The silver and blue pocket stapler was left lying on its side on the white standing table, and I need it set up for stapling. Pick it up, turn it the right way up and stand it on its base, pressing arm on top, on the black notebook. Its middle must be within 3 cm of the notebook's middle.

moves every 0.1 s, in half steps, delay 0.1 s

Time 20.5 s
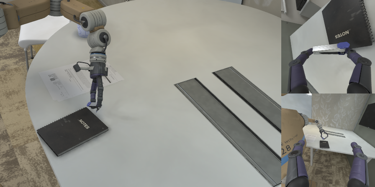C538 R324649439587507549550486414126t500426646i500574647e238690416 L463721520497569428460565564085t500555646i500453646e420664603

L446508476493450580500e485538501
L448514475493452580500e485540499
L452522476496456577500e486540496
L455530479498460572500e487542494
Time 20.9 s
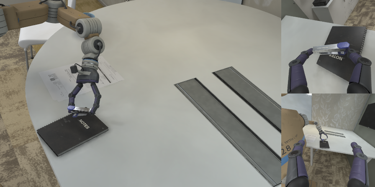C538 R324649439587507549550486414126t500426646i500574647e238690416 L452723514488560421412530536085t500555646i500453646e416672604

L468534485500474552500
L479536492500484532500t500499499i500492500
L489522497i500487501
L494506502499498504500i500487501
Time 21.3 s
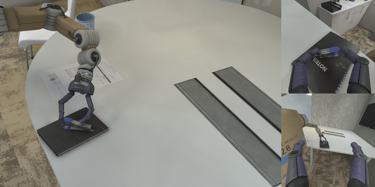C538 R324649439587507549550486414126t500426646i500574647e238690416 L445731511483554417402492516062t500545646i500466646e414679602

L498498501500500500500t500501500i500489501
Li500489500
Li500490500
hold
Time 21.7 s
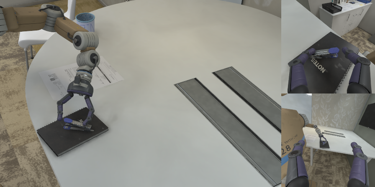C538 R324649438587507549550486414126t500426646i500574647e238690416 L445731510483553417401491515076t500547646i500454647e414680602

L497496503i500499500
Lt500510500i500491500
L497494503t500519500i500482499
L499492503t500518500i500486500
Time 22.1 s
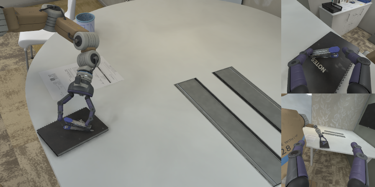C538 R324649439587507549550486414126t500426646i500574647e238690416 L445731510483553417402491515085t500549646i500448647e414680602

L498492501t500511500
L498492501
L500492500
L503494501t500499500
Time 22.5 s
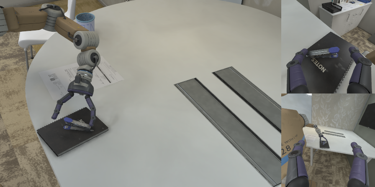C538 R324649439587507549550486414126t500426646i500574647e238690416 L445730510483553417402491515117t500568646i500433646e414680602

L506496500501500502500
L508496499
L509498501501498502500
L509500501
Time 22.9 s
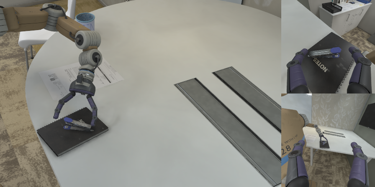C538 R324649439587507549550486414126t500426646i500574647e238690416 L447730510482553417402490515117t500567646i500433647e416679602

L509502501
L504506501500500500500
L503512501501500502500
L501514502
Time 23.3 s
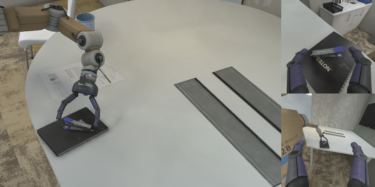C538 R324649439587507549550486414126t500426646i500574647e238690416 L449731510482553417402489514116t500567646i500433647e417679601

L498514501
L496512501
L496508501
L496504501
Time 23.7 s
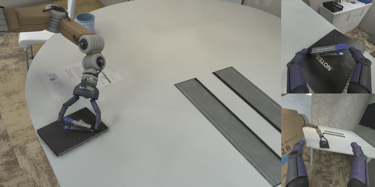C538 R324649439587507549550486414126t500426646i500574647e238690416 L449735510482553417402488514116t500567646i500433647e418679600

hold
hold
L498498501t500498500i500503500
Lt500488500i500512500
Li500512500
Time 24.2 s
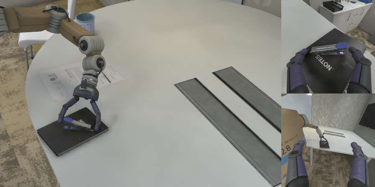C538 R324649439587507549550486414126t500426646i500574647e238690416 L449736510482553417402488514115t500566646i500434647e418680600

Lt500491500i500512500
Lt500495500i500511500
Lt500496500i500505500
Li500501500
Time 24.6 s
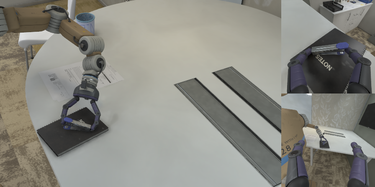C538 R324649439587507549550486414126t500426646i500574647e238690416 L449736510482553417402488514089t500554646i500449647e418680600

Lt500503500i500505500
Lt500500501i500512500
Lt500496501i500516500
Lt500493501i500511500
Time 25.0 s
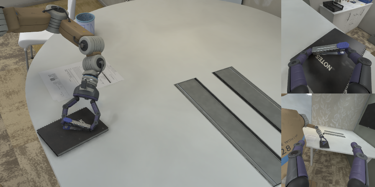C538 R324649439587507549550486414126t500426646i500574647e238690416 L449736510482553417402488514087t500556646i500452646e418680600

Lt500486500i500514499
hold
hold
L496492501t500489500i500516499
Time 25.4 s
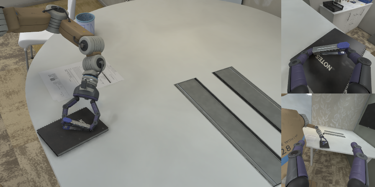C538 R324649439587507549550486414126t500426646i500574647e238690416 L449736510482553417402488514085t500554646i500453646e418680600

L494486502
L490482503
L488482502
L484484501
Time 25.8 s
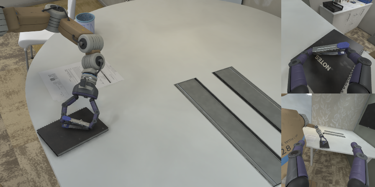C538 R324649439587507549550486414126t500426646i500574647e238690416 L448734511482553417402488514085t500554646i500453646e418679600

L480488502
L482494502
L485498501
hold
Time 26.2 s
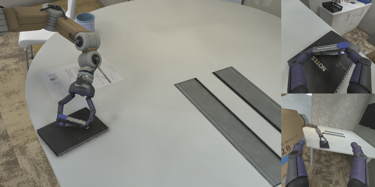C538 R324649439587507549550486414126t500426646i500574647e238690416 L445732511482553417402488514085t500554646i500453646e415679602

hold
hold
L496506501501500502500
L497514503
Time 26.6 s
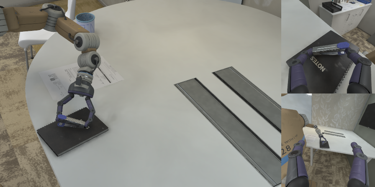C538 R324649439587507549550486414126t500426646i500574647e238690416 L445733511482553417402488514085t500554646i500453646e415679602

L499514503501500502500
L498510501
L496506501
L496504501
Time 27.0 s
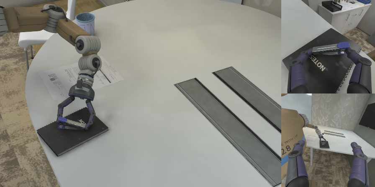C538 R324649439587507549550486414126t500426646i500574647e238690416 L445736511481553417402487514085t500554646i500453646e416680601

hold
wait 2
Lt500495500i500508500
L496498501t500499500i500500501
Lt500502500i500498500
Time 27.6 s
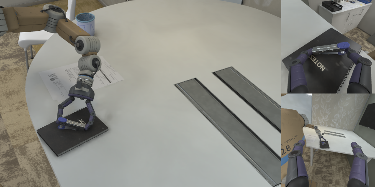C538 R324649439587507549550486414126t500426646i500574647e238690416 L445736511482553417402488514085t500555646i500453646e416680601

Lt500504500i500496500
Lt500509500i500488500
L499498503t500520499i500473499
L500494506t500514500i500468496
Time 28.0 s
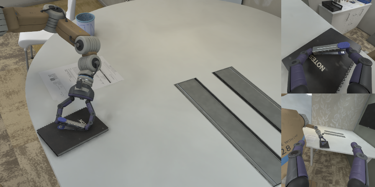C538 R324649439587507549550486414126t500426646i500574647e238690416 L445736511481553417402487514093t500560646i500450647e416680601

L501490510i500471494
L502476514t500501500
L502460518i500502501e490492509
L501446523i500510504e489486512
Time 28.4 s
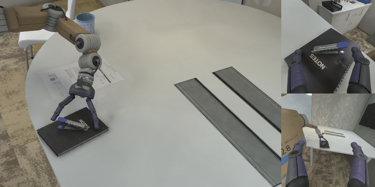C538 R324649438587507549550486414126t500426646i500574647e238690416 L445734512481553418402487514126t500574646i500415642e415679602

L502436525i500510504
L502430527
L502430527
L501436523498500501500
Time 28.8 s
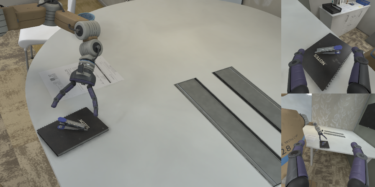C538 R324649439587507549550486414126t500426646i500574647e238690416 L446722517482554418402487513126t500575646i500425646e413675605

L501448516
L499468511i500501500
hold
L498496501
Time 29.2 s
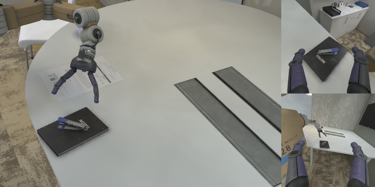C538 R324649439587507549550486414126t500426646i500574647e238690416 L447711521482553417402487513126t500575646i500426647e411670607

hold
hold
hold
hold
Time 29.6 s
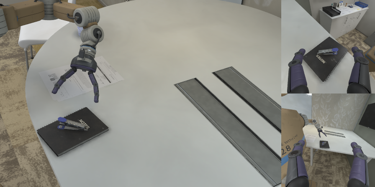C538 R324649439587507549550486414126t500426646i500574647e238690416 L447711521481553417402487513126t500575646i500426647e412670607

hold
hold
hold
hold
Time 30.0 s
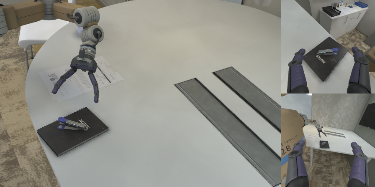C538 R324649439587507549550486414126t500426646i500574647e238690416 L447711521481553417402487514126t500575646i500426647e412670607

hold
hold
hold
hold
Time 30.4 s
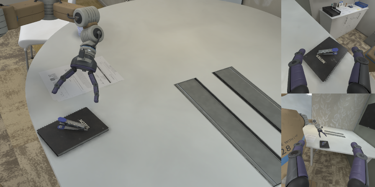C538 R324649439587507549550486414126t500426646i500574647e238690416 L447711521481553417402487514126t500575646i500426647e412670607

done
